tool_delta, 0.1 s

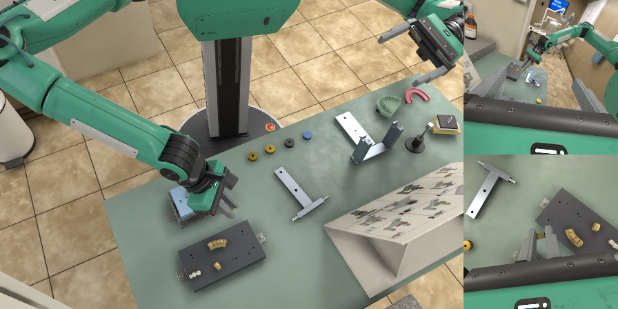R 0 799 353, 49 86 -14, -27 0 -96, 15. L 360 568 593, -87 7 -48, -48 -20 85, 110. Base. Camera 899, 0 85 53, 100 0 0

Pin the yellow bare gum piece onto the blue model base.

R481484480491500517485 L500500500500500500500 B500500500
